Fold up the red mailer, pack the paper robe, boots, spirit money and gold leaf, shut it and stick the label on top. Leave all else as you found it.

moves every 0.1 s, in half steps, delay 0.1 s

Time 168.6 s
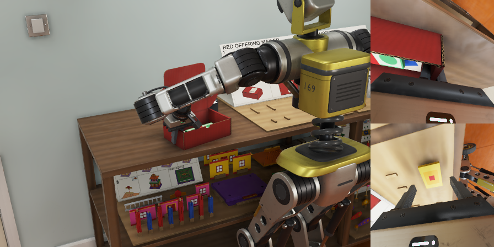C523 R644660694476596490538500408085e694590639 L479673626481594529417500445009e466607543

R506502501
R500500500
hold
R498502500
R488512498
R479524493500500500497
R475536491
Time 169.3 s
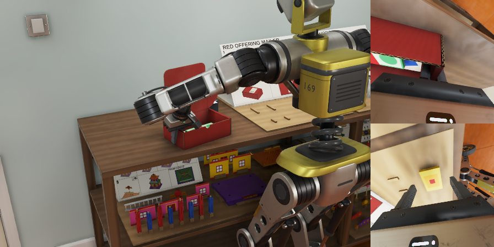C523 R645661694476597490537500407085e694591639 L479673626481594529417500445009e466607543

R477542493
R485540496
R496530499
R500514500
R500504500500500500497
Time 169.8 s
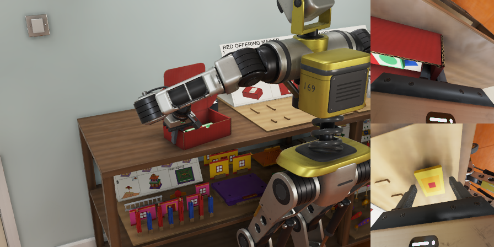C523 R641670692476597490537500407082e692595641 L479673626481594529417500445009e466607543

R500500500500500500497
R500500500500500500460
R500500500500500500460
R500500500500500500460
R500500500500500500490
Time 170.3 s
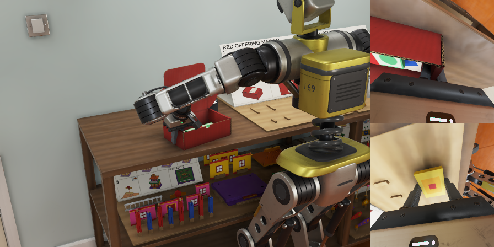C523 R641671692476597490537500407057e692596641 L479673626481594529417500445009e466607543

R500500500500500500490
R500500500500500500490
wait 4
R500472500
R492444497
R452434490500498500500
R408444480500494500500
R381462474500492500500e462526535
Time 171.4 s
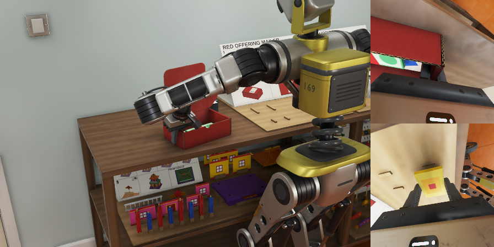C523 R637662691476597490538500407057e692593641 L479673626481594529417500445009e466607543

R373478473500492500500
R369488472500492500500
R369490470500492502500
R369490470500492502500
R369490472500492500500
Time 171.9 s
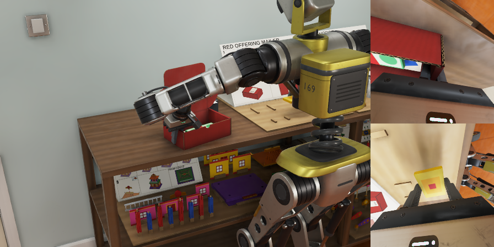C523 R603655684477597489545500410057e677603652 L479673626481594529417500445009e466607543

R369490472500494500500
R369490472500494502500
R369488470500492502500
R370490465500492500500
R373494459500494500500e384498510
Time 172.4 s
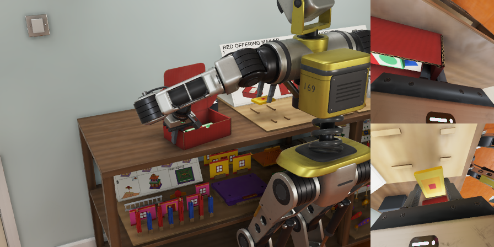C523 R568653677478597487551500414057e648611662 L479673626481594529417500445009e466607543

R376496450500496502500
R381498440500496502500
R385502431
R387502429
R389504428
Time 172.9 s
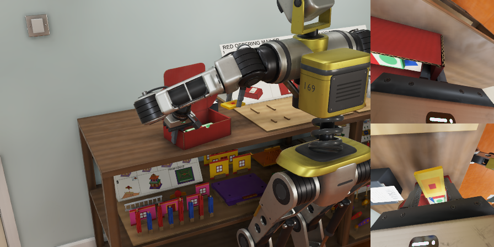C523 R535652663478597485554500416057e618611661 L479673626481594529417500445009e466607543

R396504432502498500500
R407502438
R431500455
R458502472
R480500489
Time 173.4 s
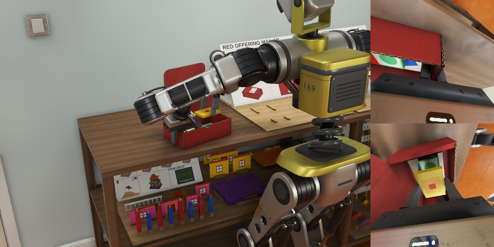C523 R510653646479597486555500417057e593608650 L479673626481594529417500445009e466607543

hold
hold
hold
R500518500
R500538500
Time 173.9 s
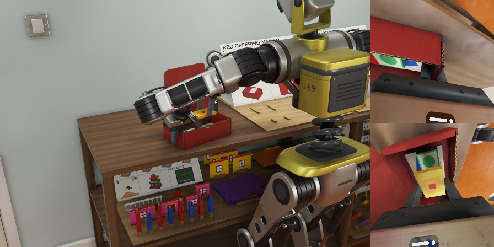C523 R507653644479597486555500417057e590608649 L479673626481594529417500445009e466607543

R500554498498502500500
R500556498
R500546498500502500500
R500530498502502500515
hold
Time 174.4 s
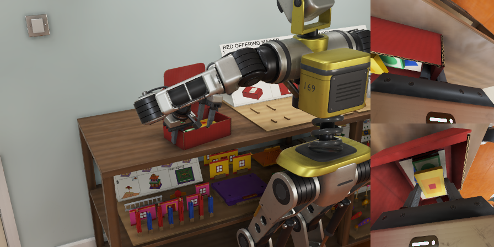C523 R507665644479597486554500416057e591613646 L479673626481594529417500445009e466607543

R500504500500500500500
hold
hold
hold
R500474500
R502444502498500502496e505476522
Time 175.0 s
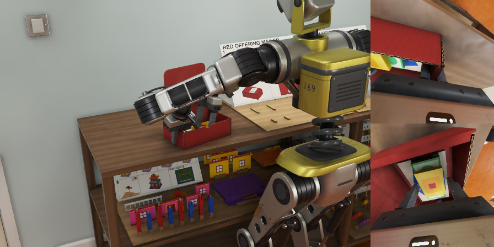C523 R507666644479597486554500416072e591613646 L479673626481594529417500445009e466607543

R511412509495500507500
R525392517492500513493
R536384523489500520500
R544386526485500524492
R546388528481500527500
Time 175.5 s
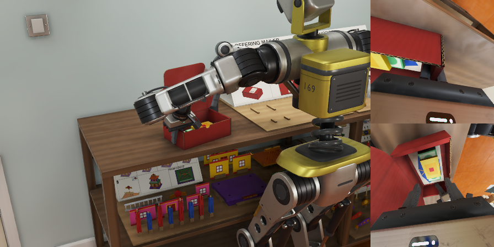C523 R513640648467592480554501416053e599608655 L479673626481594529417500445009e466607543

R545390532481500527490
R533394546481498525500
R513400563483498525488
R485416581483500525500
R461438586485500522500
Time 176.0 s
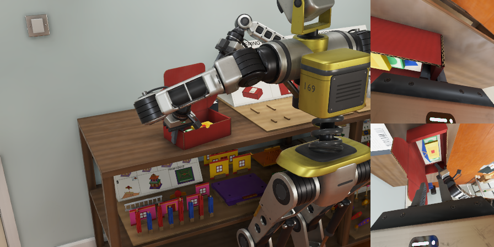C523 R521612660447578467554501416031e612604662 L479673626481594529417500445009e466607543

R441490553492500513500
R431536514
R444548492500500502500
R466536489500500502469
R485520492
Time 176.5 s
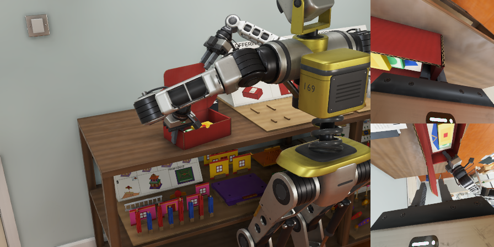C523 R507613668440571462554500416031e601599660 L479673626481594529417500445009e466607543

hold
hold
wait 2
R501504496517502510500
R505506491535502521500
R508510487551502531500e570554511
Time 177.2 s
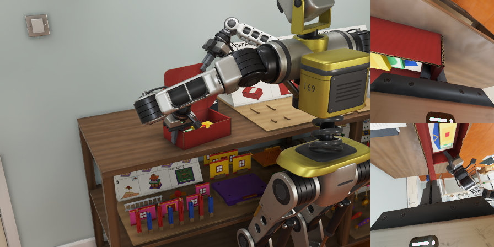C523 R506614667438570465554506416002e602601659 L479673626481594529417500445009e466607543

R508512485564502540500e579558505
R510518483575502548500
R510524483586502553500
R508530483589500556500
R506532485589500556500
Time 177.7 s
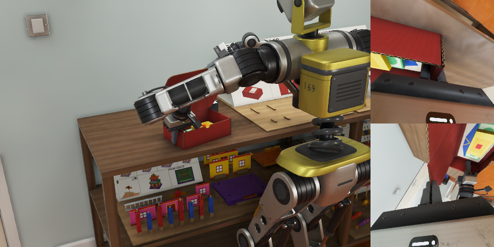C523 R509617663411544509534578447003e627623656 L479673626481594529417500445009e466607543

R505530489580500552500
R501526492571500545500
R499520496553500531500
R498514498533500520523
R498508500517500510500
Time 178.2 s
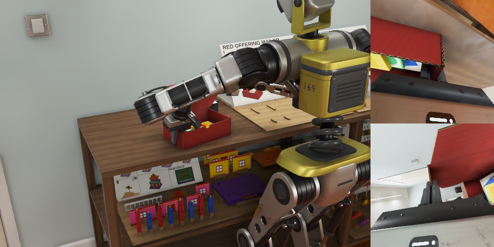C523 R511623661402498522498600502002e635639641 L479673626481594528417500445009e466607543

hold
hold
hold
hold
R534504495497502496500
R566504493490502489500 L500502500500500500521
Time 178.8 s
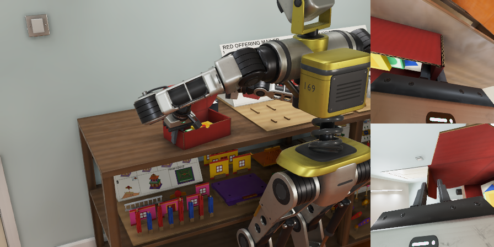C523 R511624660403492521494599509026e637641638 L479673626481594529417500444009e466607543

R570498511468508472500e563468536 L502500500
R554488529447512453500e532438570 L500492502
R541484535438514444500 L498470502
R535484536435514440503 L498444500500500500515
R529486534435514440500 L498414500
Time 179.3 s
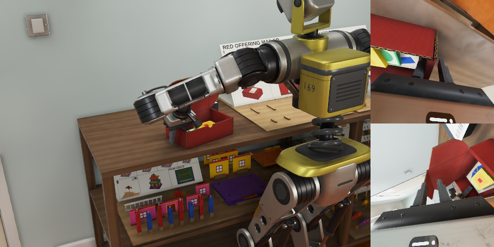C523 R526622665409534525526592470026e643625654 L479669626481594528417500444043e465605543

R521490535437514440500 L498394498500504500500
R505502540437514442500 L492382497500518500500
R494508541438514444500 L483384494502534500493
R489512540443514449500 L470408488502554498500
R489510534451512454500 L463436483504570497500
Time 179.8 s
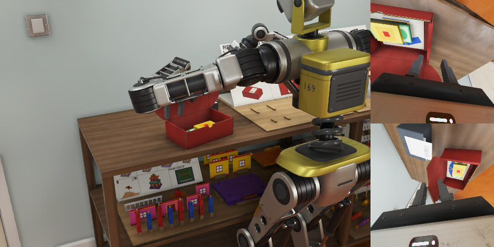C523 R529621676443582499554536424029e622605664 L476641625486594533408501460038e463593536

R490510528461508463500 L459448481506580499496
R493506521472506476500 L457450480506586499500
R498506514484506484500 L455452484506590499496
L453456494506592499500
R498502502 L452464515506592499500e489512564
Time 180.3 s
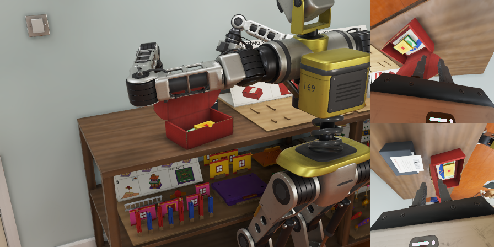C523 R527623681464590477554501416029e608596663 L466628620512592537404502527030e463587529

L453480551504582501500
L460494576504568501500
L473504566502548500500
L484504543500528502500
L491502519501512504500
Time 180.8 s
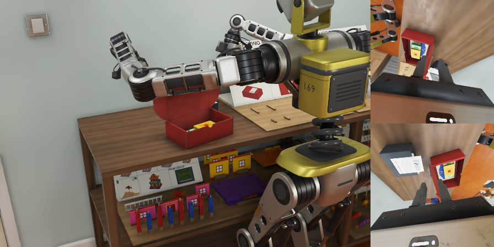C523 R527623682465591477554500416029e607596663 L455623632536590525441501581030e462591554

L497502506500504502500
hold
hold
hold
R500502500 L502504500
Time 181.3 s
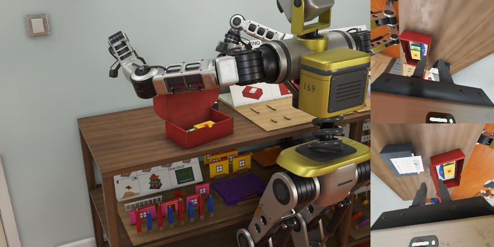C523 R527623681464591477554500416029e608596663 L454623635536590523446500584030e463591558

R498514498502498502500 L510514501502498502500
R494530499502494502495 L521526503502496502493
R489544495502494502500 L527540506502496502500
R485550492502496502495 L529548508502496502496
R486542490 L523544509
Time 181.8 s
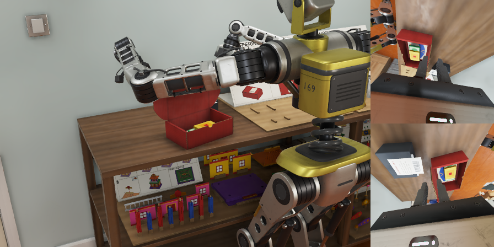C523 R525630681464591478556502417020e607599662 L459630636534591525444498583020e463593555

R489530491500500500480 L514532510502498500480
R494516497 L507518507500500500500
R498510498500502500500 L504510501500498500500
R497510494500514500500 L504510501500486500500
R496510488500530500500 L506512497500472498500
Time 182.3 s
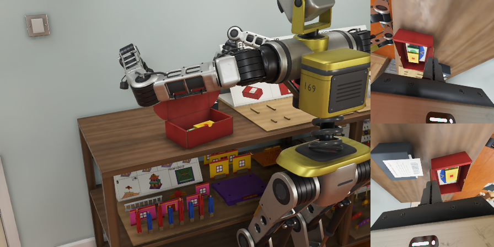C523 R524634680463591479555503417002e606601661 L461634637533591527442497581002e463596554

R495510480498550500500 L509512491500452498500
R490510473498566500500 L509512489500432498500e497486434
R481510464498578500500 L509512489500420498500
R474510461498586500500 L509510491500414498500
R467510462498588502500 L512510496499410496500
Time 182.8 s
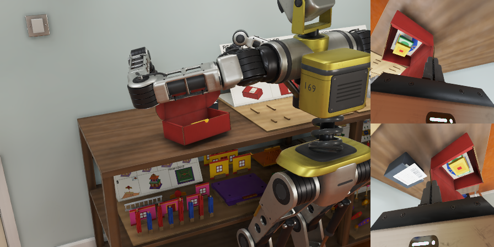C523 R522635675456590502501503400002e613609661 L463635634514590541408497538002e462594541

R461510465498588502500 L510510503499410496500
R453508470496588501500 L509510509499414496500
R452508472496584503500 L506508513499416496500
R454510476499574504500 L502510516504424497500
R461512479503562506500 L502512512508436501500
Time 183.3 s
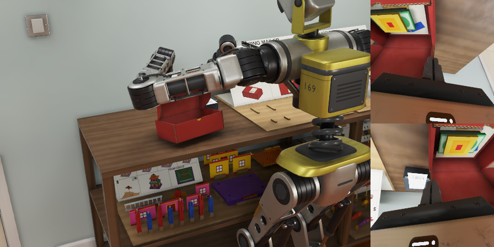C523 R512635667468589533429501430002e599611653 L466635635482589542408499461002e462594541

R477520479516544514500 L506520499519456509500
R492528475530528524500 L508528487533472518500
R506536473536512529500 L511538476539486523500
R515542474538504529500e542548498 L513542474540494527500
R517542477540502527500 L513542474540498529500
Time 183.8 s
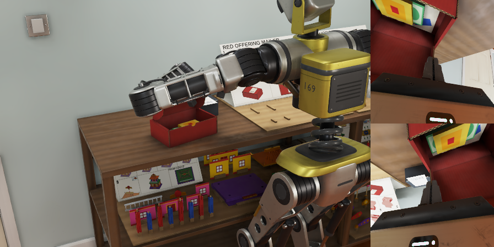C523 R509640660464570561412497453002e594618645 L468640633457570557423504436002e464598537

R515544480540502527500 L511542478540500527500
R514544482538500527500 L509542481538500527500
R512538486534500524500 L510536484533500522500e513530490
R509530491525500519500 L507528491525500517500
R503518495514500512500 L503516495514498510500
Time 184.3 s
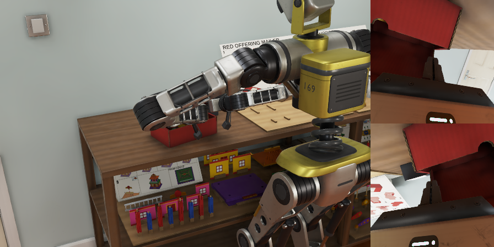C523 R512650655452535580413493451002e603628643 L471651628445534576421507439002e467605528

R502508498 L502506498505498503500
hold
R502502500500502500500
hold
hold
L500500500500500498520
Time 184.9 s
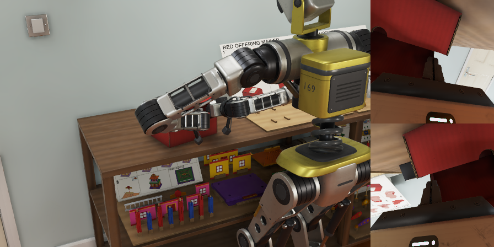C523 R512652655451530582413493451002e604630642 L472652628443529577421508439002e468608529

hold
hold
hold
hold
L501494490493508505500
L501486476485518510500
